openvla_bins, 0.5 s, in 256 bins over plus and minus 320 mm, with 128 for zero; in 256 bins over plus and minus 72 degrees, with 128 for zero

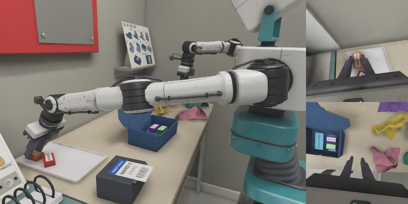R 153 -30 1085, -12 94 31, 47 -22 86, 30. L -453 188 760, -57 71 42, 37 -24 90, 35. Base. Camera 429, 3 -96 -27

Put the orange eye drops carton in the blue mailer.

128 128 128 128 128 128 60 144 94 119 128 129 129 55 128 128 128
